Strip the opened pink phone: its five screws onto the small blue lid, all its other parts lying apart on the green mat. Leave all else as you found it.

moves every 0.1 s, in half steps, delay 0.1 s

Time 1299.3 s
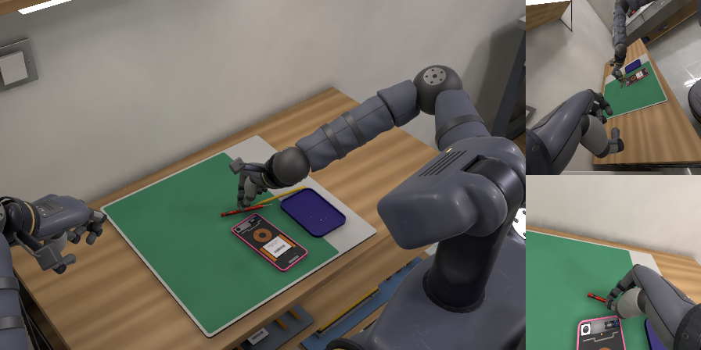C541 R494737502471596492473500596000t515538624i517548625m506544567r490542559l478541554e587660501 L435678413505599514445514418014t517474607i517432608m506457574r490460566l479461559e442672325

R500492500r499501498
Rt502511497i501495498
Rt501509498i500497499m500499501r500500501
Rt501507499i500499500m500499503r500499502l501499502
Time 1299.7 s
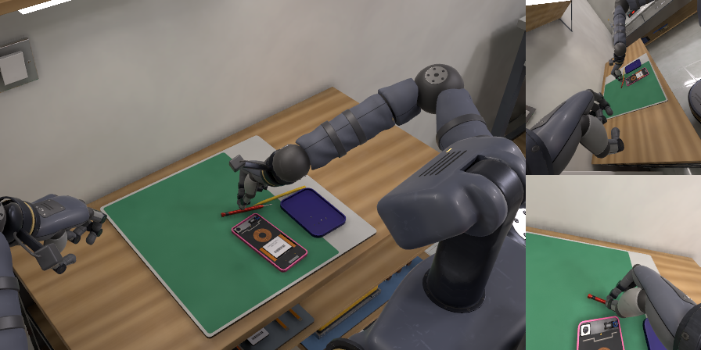C541 R494736502471596492473500596000t514538625i517547624m506545564r490543557l478541553e587659501 L435678413505599514445514418014t517474607i517432608m506457574r490460566l479461559e442672325

Rt501504499i500502501m500499505r500499504l501499503
Rt501503499i500502500m500500506r500499505l501499504
Rt501505498i501498499r500499504
Rt501505498i501496498m500500501r500499501l500500501
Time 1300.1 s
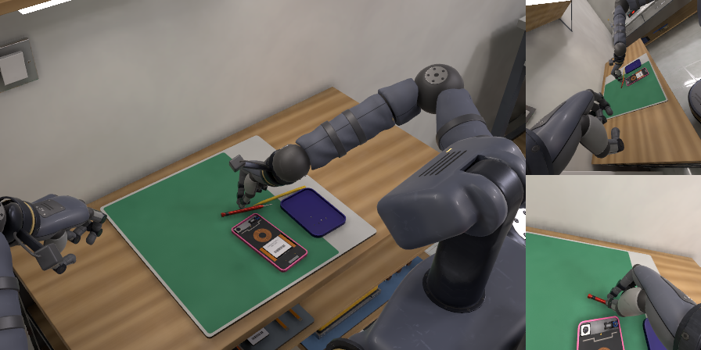C541 R494736502471596492473500596000t514539625i517551625m506544570r490541562l479540556e587659501 L435678413505599514445514418014t517474607i517432608m506457574r490460566l479461559e442672325

R504504498500498500500t501503499i500500499
R505510497500494500500m500500501r500500501l500500501
R504512498i500501500
R501512498
